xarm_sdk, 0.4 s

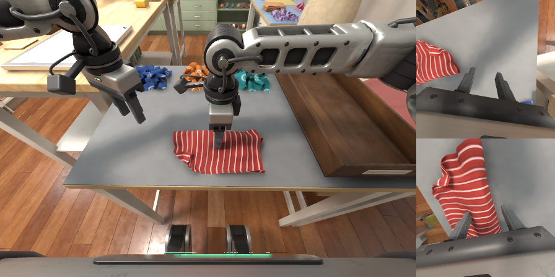R 375 -25 37, 0 0 -100, 100 0 0, 68. L 387 189 95, 0 0 -100, 50 87 0, 45. Base. Head 0 53. Camera 114 0 352, 61 0 -80, 0 -100 0
right.set_servo_cartesian([375.5, -24.6, 36.6, -179.9, -0.2, 90.1])
right.set_gripper_position(526)
left.set_servo_cartesian([386.9, 189.4, 94.7, -180.0, 0.1, 150.2])
left.set_gripper_position(347)
base.move(0.0, 0.0, 0.0)
head.move(0.1, 52.7)

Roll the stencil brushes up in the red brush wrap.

right.set_servo_cartesian([375.7, -24.5, 26.0, -180.0, -0.2, 90.2])
